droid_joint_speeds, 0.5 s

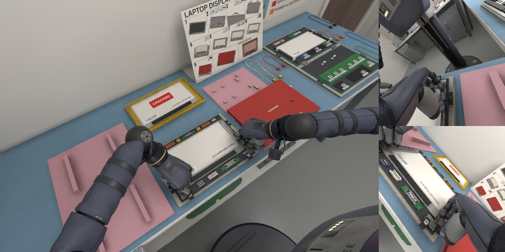R joints 24 54 -50 136 23 -72 49, 413 -159 3, 6 2 -100, 95 32 6, 0, tips 16 35 107, 19 56 108, 6 45 63, -10 42 56, -22 41 51. L joints 67 34 -81 88 111 -95 -104, 419 120 2, -6 -3 -100, 92 38 -7, 1, tips 18 -35 106, 19 -56 108, 7 -45 62, -10 -42 57, -22 -42 51. Torso joints 644. Base. Camera 216 185 634, 50 -30 -82, -57 -82 -5

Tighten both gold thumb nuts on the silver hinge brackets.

[0.00, 0.00, 0.00, 0.00, 0.00, 0.00, 0.01, 1.00, -0.003, -0.013, 0.007, -0.002, 0.010, 0.005, 0.000, 0.000, 0.000, 0.000, 0.000, 0.000, 0.000, 0.000, 0.000, 0.00, -0.01, 0.00, -0.01, -0.01, -0.01, -0.01, 0.99, -0.001, 0.018, 0.010, -0.002, -0.014, 0.011, 0.000, 0.000, 0.000, 0.000, 0.000, 0.000, 0.000, 0.000, 0.000, 0.000, 0.000, 0.000, 0.000]
